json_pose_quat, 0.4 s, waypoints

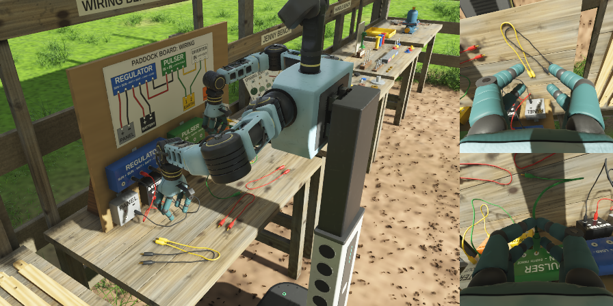R 451 -31 283, 2 -1 -100, 21 98 0, 0, tips 19 -7 129, 19 7 129, -19 12 130, -19 -11 130. L 296 402 236, 7 -1 -100, 17 99 0, 35, tips 19 26 131, 19 -26 131, -19 -26 131, -19 26 131. Base. Camera -411 1101 992, 50 -71 -49, -82 -57 -2
{"right": {"position": [0.451, -0.031, 0.283], "rotation": [0.011, 0.104, 0.994, -0.002], "gripper": 0.000, "thumb": [0.019, -0.007, 0.129], "index": [0.019, 0.007, 0.129], "middle": [-0.019, 0.012, 0.130], "ring": [-0.019, -0.011, 0.130]}, "left": {"position": [0.296, 0.402, 0.236], "rotation": [0.033, 0.085, 0.996, -0.001], "gripper": 0.035, "thumb": [0.019, 0.026, 0.131], "index": [0.019, -0.026, 0.131], "middle": [-0.019, -0.026, 0.131], "ring": [-0.019, 0.026, 0.131]}, "base": [0.000, 0.000, 0.000]}

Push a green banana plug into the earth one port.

{"right": {"position": [0.461, -0.090, 0.136], "rotation": [0.021, 0.011, 1.000, 0.001], "thumb": [0.019, 0.007, 0.122], "index": [0.019, -0.016, 0.116], "middle": [-0.019, -0.015, 0.116], "ring": [-0.019, 0.016, 0.116]}, "left": {"gripper": 0.036, "thumb": [0.019, 0.025, 0.131]}}
